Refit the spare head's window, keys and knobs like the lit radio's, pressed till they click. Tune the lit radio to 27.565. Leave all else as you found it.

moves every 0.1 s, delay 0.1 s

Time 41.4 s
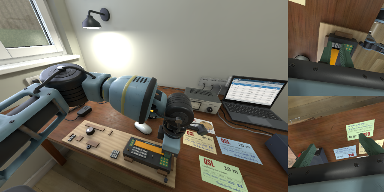C532 R596564264500600500405500532110e637535204 L523598301500600501467501406014e448530313

hold
hold
L500501500
L500503499
L500505499
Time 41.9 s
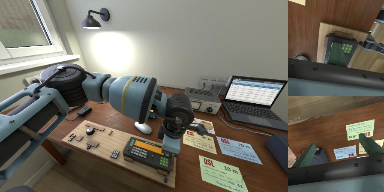C532 R596564264500600500405500532110e637535204 L523598301500600501467501406000e448531313

L500506500
L500509500
L500512500
L500514500
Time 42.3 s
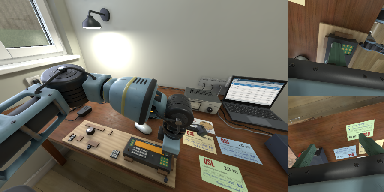C532 R596564264500600500405500532110e637535204 L523599301500600501467501406000e448531313

L500516500
L500517500
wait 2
L500512500
L500506500
L500500500
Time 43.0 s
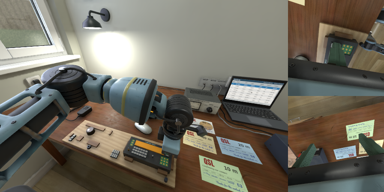C532 R596565264500600500405500532110e637535204 L523599301500600501467501406000e449531313

L500495500
L500494500
hold
hold
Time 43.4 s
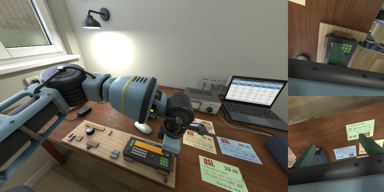C532 R596564264500600500405500532110e637535204 L523597301500600501467501406000e448531313

hold
L495493500500500500538
L488486500
L475487501
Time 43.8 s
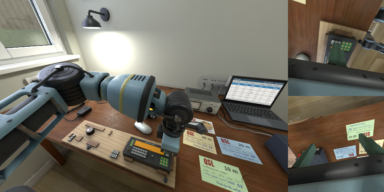C532 R596564264500600500405500532110e636535203 L521595301500600501467501406005e447530313

L463493502500499500500e462493501
L455497503499498500500e456494499
L452499502
L451500502500498501500
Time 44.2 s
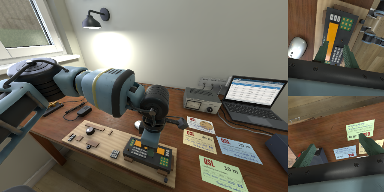C532 R596564264500600500405500532110e637535203 L505592301500600500468500405038e432527313

L451501503
L452501503500498500500
L452501502e451503484
L455505502500499501500
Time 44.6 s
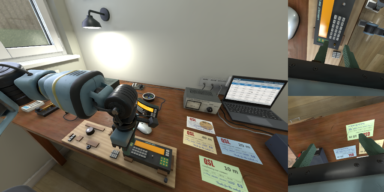C532 R596564264500600500405500532110e637535203 L484592302501600501471501404038e410529309

L461509502500499501500
L474516501
L487518501
L496512500
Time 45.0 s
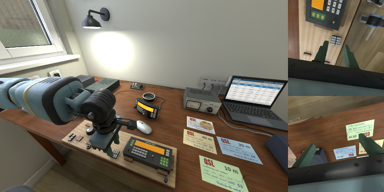C532 R596564264500600500405500532110e637535204 L470597303500600501472501404038e394532303

hold
L500500500500499500500
hold
L500502501
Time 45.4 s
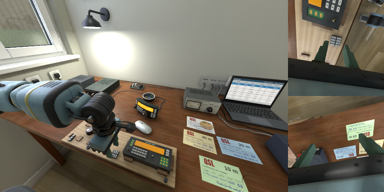C532 R596564264500600500405500532110e637534204 L469599303500600500473500404038e393534303

L501510501
L501517501500499500500
L500517501
L499513500
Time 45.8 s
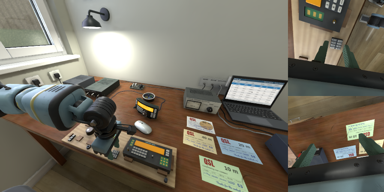C532 R596564264500600500405500532110e637534203 L469604303500600500473500404038e393536303

L500507500
L500502500
hold
hold
L500500500500500500497
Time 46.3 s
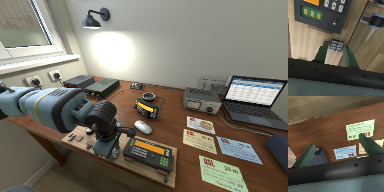C532 R596564264500600500405500532110e637534204 L469606303500600500474500404038e393538303

hold
L500500500500500500497
hold
L500500500499500500497
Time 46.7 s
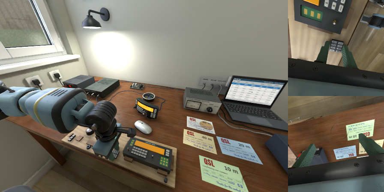C532 R596564264500600500405500532110e637534204 L469606303500600500474500404032e393538303

hold
L500500500500500500497
hold
L500500500500500500497
hold
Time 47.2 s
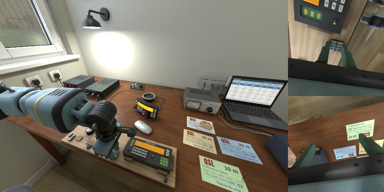C532 R596564264500600500405500532110e637534204 L469606303500600500473500404029e393538303

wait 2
Re500500500 L501489500500501500500e500491499
L502479499500503500500
L507474498500512500500
L513475497500523500500
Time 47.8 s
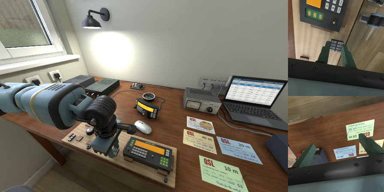C532 R596564264500600500405500532110e637535204 L470601303500600500469500405029e393535303

L525480496500531500500
L536487494501536500500e538489515
L543494492501539501500e545491517
L545498491500539500500e547496515
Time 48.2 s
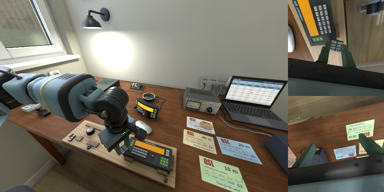C532 R596565264500600500405500532110e637535204 L482594301500600501428500430029e403531307

L544500491499539500500e547500512
L543500492500538500500e546501509
L544501491500539500500e548501506
L543500491500538500500
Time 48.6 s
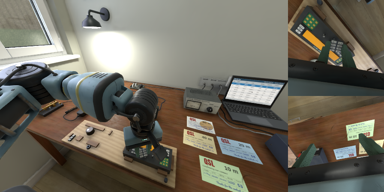C533 R596564264500600500405500532110e637535204 L501593297499600500402499482029e424529313

L538503492500534500500
L532506494500529499500
L522511496500519499500
L511513498501509500500
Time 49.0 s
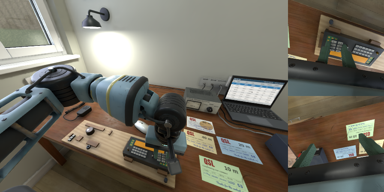C532 R596564264500600500405500532110e636535204 L517595294500600500404500529029e442531314

L504509499
L501503500500501499500
hold
hold
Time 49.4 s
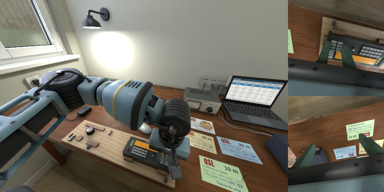C532 R596564264500600500405500532110e636535204 L519598294500600501406500534029e445534314

L500501500500499500500
L500502501
L499504501500499501500
L499505500
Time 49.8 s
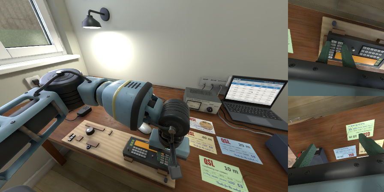C532 R596564264500600500405500532110e637535204 L519598294500600501406500533029e445534314

L500503500
hold
hold
L500501500500500500505
hold
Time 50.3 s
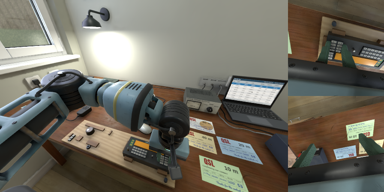C532 R596564264500600500405500532110e637535204 L519599294499600500405499533029e445535314

hold
hold
L500497500
L500493500
L500493500
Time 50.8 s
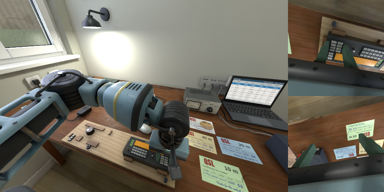C532 R596564264500600500405500532110e637535204 L518599294499600500405499533034e445535314

hold
hold
hold
L500500500500500500474
hold
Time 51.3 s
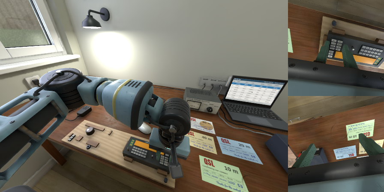C532 R596564264500600500405500532110e637535204 L518598294499600501405499533034e445534314

hold
hold
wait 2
L500501500
L500503500499500499500
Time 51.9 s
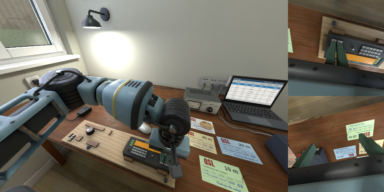C532 R596564264500600500405500532110e637535204 L518597294499600501405499533005e445534314

L500505500
L500506500
L500509500
L500512500
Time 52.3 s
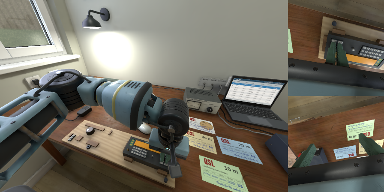C532 R596564264500600500405500532110e637535204 L519598294500600500405500533005e445535314

L500515500
L500517500
L500518500
hold
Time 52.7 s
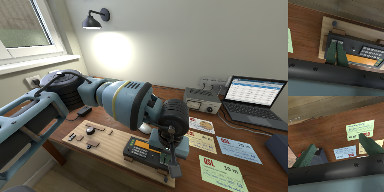C532 R596564264500600501405500532110e637535204 L519599294501600500405501533005e445535314

hold
L500512500
L500506500e500499500
L500500500
L500495500
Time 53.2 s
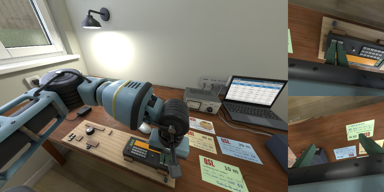C532 R596564264500600500405500532110e637535204 L519598294500600500405500533005e445534314

L500494500
hold
hold
L500500500
L499499500500500500535
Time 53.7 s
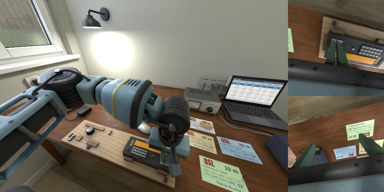C532 R596564264500600500405500532110e636534204 L519597294500600500405500533005e445533314

L494492502
L486486504500498500500
L472487508500490500500
L459493511500482500500
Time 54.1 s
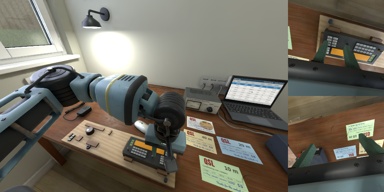C532 R596564264500600500405500532110e636534204 L514593295500600500405500530040e441532314

L451498513500478500500e449495496
L448500514500477500500
L447500515500476500500
L447500515500476501500
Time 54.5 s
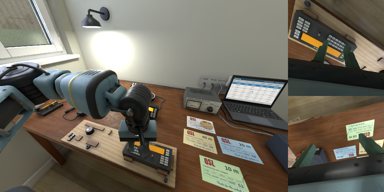C532 R596563263500600500405500532110e636534204 L493591300501600500400501497040e420529312

L447500514500477501500e446503481
L448500514500477500500e449505477
L448500515500476500500e449507473
L448501515500476501500e453508471
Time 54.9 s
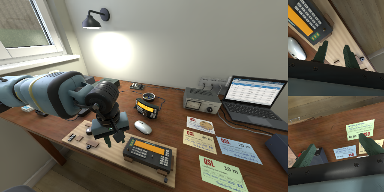C532 R596564264500600500405500532110e637534204 L470592307501600500408501462040e396532304

L447500515500477501500e456509468
L447500514500477500500
L447500515500476500500
L447500515500476500500
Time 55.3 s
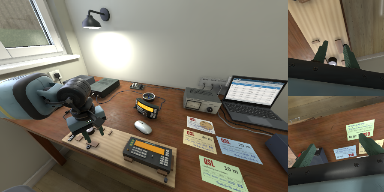C532 R596564264500600500405500532110e637535204 L447592313501600500427501432040e376537290

L447500515500476501500
L448501514500477501500
L451504513500478500500
L455507512500480500500
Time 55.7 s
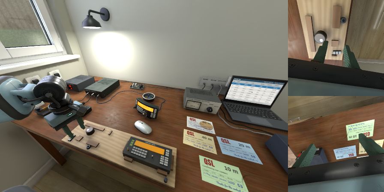C532 R596564264500600500405500532110e637535204 L424592320500600500456500410040e364543275

L469514509500485501500
L484519505501492501500
L494513502501497501500
L499504500500499500500
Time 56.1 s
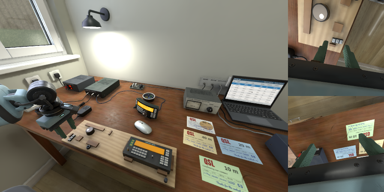C533 R596564264500600500405500532110e637535203 L412599323500600501473501404040e359546267

hold
hold
L501509499500500500497
L501518497
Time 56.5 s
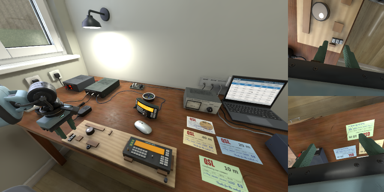C532 R596564264500600500405500532110e637535204 L412599323500600501474501403040e359546267

L500519497
L500514499
L500507500
hold
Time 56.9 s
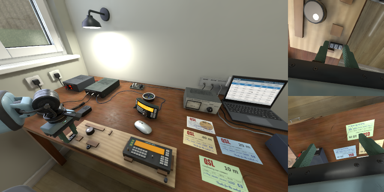C532 R596564264500600500405500532110e637535204 L413606322500600500474500403037e359547266

hold
L500500500500500500497
hold
L500500500500500500497
hold
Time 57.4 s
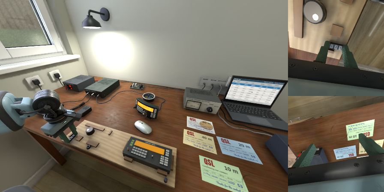C532 R596564264500600500405500532110e637535204 L413606322500600501474501403034e359547266

L500500500500500500497
hold
hold
L500500500500500500497
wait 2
L501492500500496500500
L503484500500489500500
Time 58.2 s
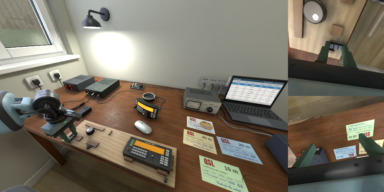C532 R596564264500600500405500532110e637535204 L413606322500600500475500403031e359547266

L510480499500479500500
L518481498500470500500
L527486497500464500500e509492518
Re499498499 L532492496499462500500e512490521
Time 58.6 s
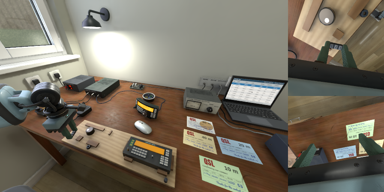C532 R596564264500600500405500532110e637535204 L418598321500600501510501401031e360546269

L533496496499461499500e513491522
L534499496500460499500e515493522
L534500496500461500500e518491522
L534500495500461500500
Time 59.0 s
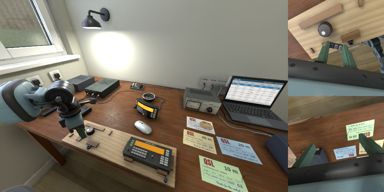C532 R596565264500600500405500532110e637534203 L433597320500600500564500423031e366542279

L535499496500461500500
L535500496500460499500
L534500496500460499500
L534500496500460500500e525490522
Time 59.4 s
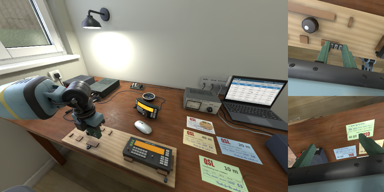C532 R596564264500600500405500532110e636534203 L448597318500600500596500471031e375539289

L534500496500461500500e528489522
L534500496500461500500e526491520
L534500495500461499500e529494519
L534500495500460499500e531493518
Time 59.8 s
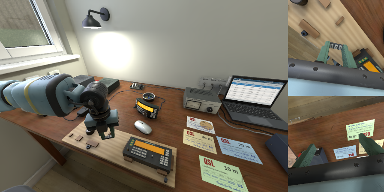C532 R596564264500600500405500532110e636534203 L463597316499600500596501529031e387535299

L534500496500460500500e531493517
L534500496500461500500e530492515
L533501496500462499500
L530501496500466500500
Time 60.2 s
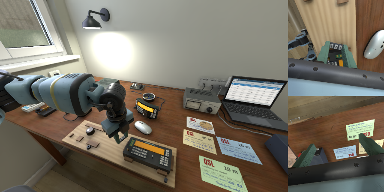C532 R596565264500600500405500532110e636534203 L478597314499600500563501577031e400532306

L524501497500474500500
L516503498500484500500
L508502499500492499500
hold
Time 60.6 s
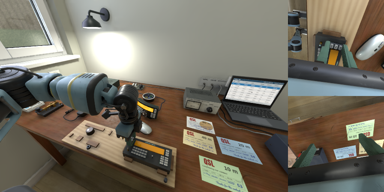C532 R596565264500600500405500532110e636534203 L487598313499600500534500594031e411531310

hold
hold
L500502499500501500500
L500504498
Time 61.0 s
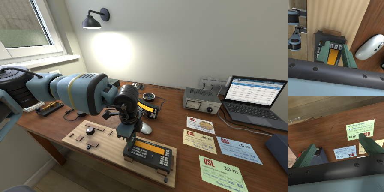C532 R596565264500600500405500532110e637534203 L487598313500600500533500594031e411531310

L500505498
L500505499
hold
L500501500
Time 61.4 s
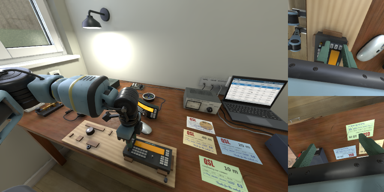C532 R596565264500600500405500532110e637534203 L487600312500600500534500594031e411532310

hold
hold
L500501500500500501505
hold
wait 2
